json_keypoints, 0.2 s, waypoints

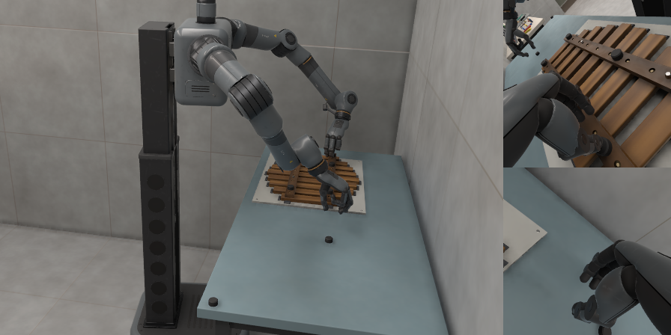R 475 -268 72, 0 0 -100, 99 -16 0, 31, tips 17 23 124, 26 70 124, 6 70 124, -13 40 67. L 539 250 66, 1 2 -100, 41 91 2, 31, tips 17 -23 124, 26 -70 124, 6 -70 124, -13 -40 67. Base. Camera 188 -1777 814, 1 93 -38, 100 0 4
{"right": {"points": [475.5, -268.1, 191.9, 450.4, -263.8, 72.0, 500.4, -271.9, 71.9], "thumb": [16.9, 23.1, 123.9], "index": [25.7, 70.3, 124.5], "middle": [5.6, 70.0, 124.3], "ring": [-13.1, 40.4, 66.7]}, "left": {"points": [537.9, 247.7, 186.3, 549.1, 273.5, 66.9, 528.5, 227.3, 65.7], "thumb": [17.3, -23.2, 123.7], "index": [25.7, -70.5, 124.4], "middle": [5.6, -70.1, 124.4], "ring": [-13.1, -40.2, 66.8]}, "base": [0.0, 0.0, 0.000]}

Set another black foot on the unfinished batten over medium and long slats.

{"right": {"points": [455.4, -358.1, 165.9, 430.2, -353.7, 45.9, 480.9, -362.2, 46.0], "thumb": [17.2, 22.6, 123.9], "index": [25.1, 69.7, 124.4], "middle": [5.6, 70.1, 124.3], "ring": [-13.3, 40.3, 65.9]}, "left": {"points": [538.3, 252.0, 173.5, 548.5, 276.3, 53.3, 526.7, 226.9, 53.6], "thumb": [14.3, -21.1, 123.7], "index": [25.3, -70.6, 124.3], "middle": [5.6, -69.8, 124.3], "ring": [-13.2, -40.3, 66.3]}, "base": [-0.1, 0.0, 0.000]}
